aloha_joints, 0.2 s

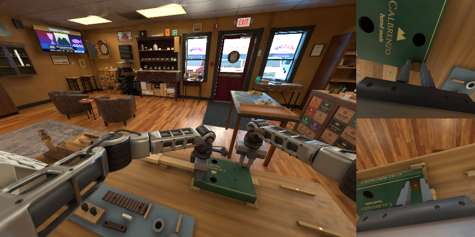R joints 79 23 -86 46 -97 82 31, 596 -224 61, 0 0 -100, -13 -99 0, 23. L joints 77 5 -88 65 -102 85 -34, 498 -14 63, -1 -1 -100, -100 8 1, 23. Torso joints 471. Base. Camera 130 16 515, 88 16 -44, 18 -98 0
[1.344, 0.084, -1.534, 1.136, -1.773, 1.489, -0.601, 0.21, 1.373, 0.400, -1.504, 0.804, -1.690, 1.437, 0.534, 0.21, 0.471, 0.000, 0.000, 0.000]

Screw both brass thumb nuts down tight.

[1.360, 0.089, -1.562, 1.146, -1.754, 1.473, -1.062, 0.16, 1.369, 0.401, -1.492, 0.811, -1.701, 1.440, 1.002, 0.16, 0.471, 0.000, 0.000, 0.000]
